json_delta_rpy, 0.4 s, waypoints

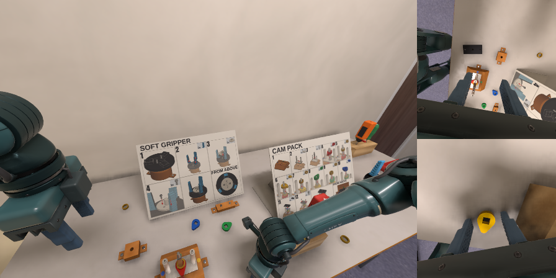R 268 -190 17, 0 0 -100, 55 -83 0, 51. L 301 202 310, 1 0 -100, 99 16 1, 50. Base. Head -8 32. Camera 118 -13 592, 84 -12 -53, -14 -99 0

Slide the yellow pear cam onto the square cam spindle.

{"right": {"position": {"x": -0.2, "y": 0.2, "z": -3.7}, "rotation": {"roll": 0.1, "pitch": 0.0, "yaw": 0.0}, "grip": 0.21}, "left": {"position": {"x": 0.0, "y": 0.1, "z": -0.2}}, "head": {"pan": 0.0, "tilt": 0.1}}
